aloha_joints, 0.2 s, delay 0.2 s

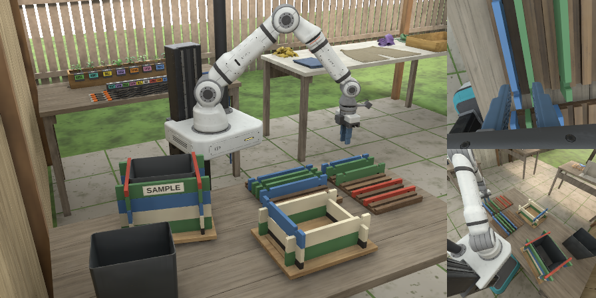R joints -53 42 100 0 38 -22, 397 441 167, 0 0 -100, 96 -27 0, 24. Torso joints 597. Base. Camera 1488 -856 880, -77 49 -41, 55 83 -3
[-0.918, 0.736, 1.739, 0.000, 0.669, -0.378, 0.22, 0.597, 0.000, 0.000, 0.000]

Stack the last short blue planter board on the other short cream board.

[-0.975, 0.776, 1.668, 0.000, 0.700, -0.404, 0.22, 0.597, 0.000, 0.000, 0.000]
